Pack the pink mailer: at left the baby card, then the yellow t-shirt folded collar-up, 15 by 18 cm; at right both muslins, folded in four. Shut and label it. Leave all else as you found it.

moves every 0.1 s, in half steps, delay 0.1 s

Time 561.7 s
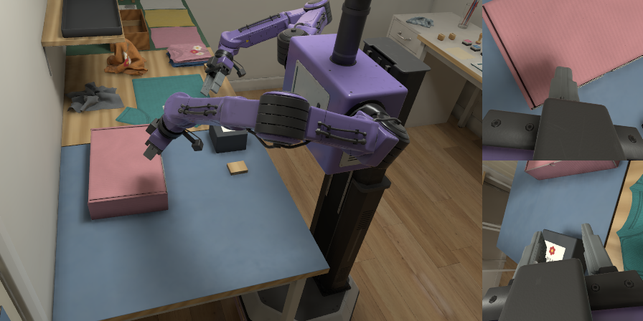C539 R488684563471547417441559554050e583627616 L448685473451585518534500594000e528602409

R564514515473508487500e529476482
R564516515475510487500e518454486
R564516513474512485500e508448488
R566516513476512482497e496444493
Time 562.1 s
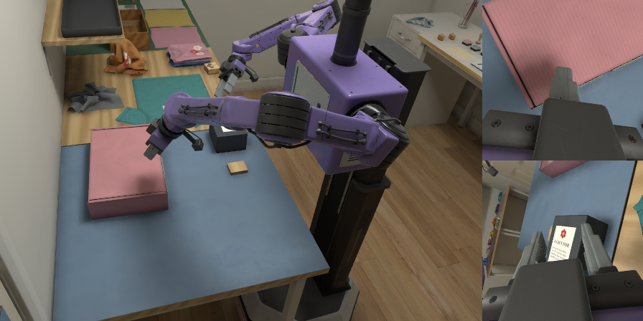C539 R499686566469535412448572546050e587620613 L448685473451585518534500594000e528602409

R568518513474514481500e491450494
R566518511473516479500e485454497
R563520510473518479500e484466499
R558520506475518479500e482474502
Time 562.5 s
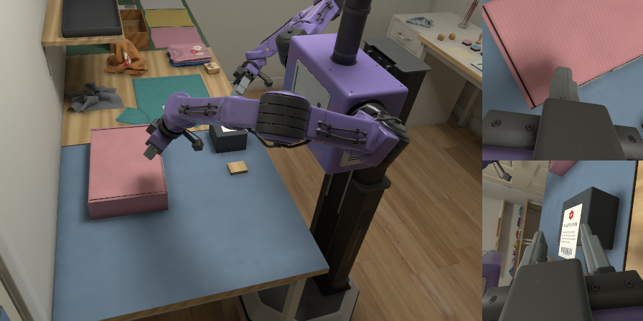C539 R511690568464524410461584538047e585612612 L448685473451585518534500594000e528602409

R554520503476518480500e477482507
R547520501476520480497e477488509
R540520498478522482500e477496509
R534522495478522482500e478504511
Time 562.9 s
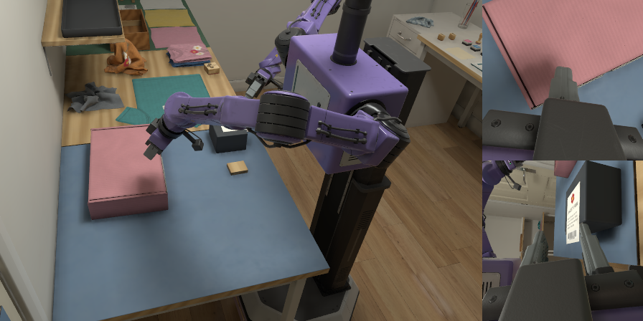C539 R521693569455515412476593528044e582610613 L448685473451585518534500594000e528602409

R530524486478526484500e476512513
R526526478477528486500e477522517
R526526468475532487500e473532520
R527528464475534487497e485542517
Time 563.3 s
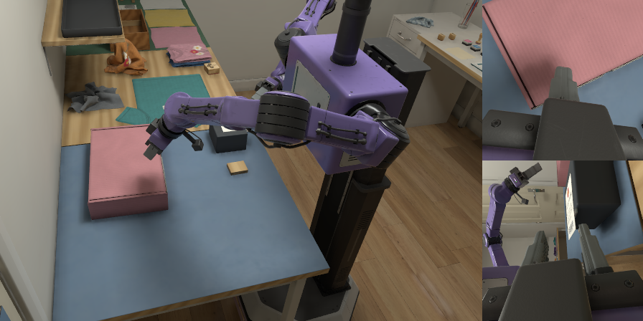C539 R526698566442507419489598517044e578613616 L448685473451585518534500594000e528602409

R526526460477534488500
R523524463480530490500
R518518468484522491500e518540498
R512514477489516494500e508530500
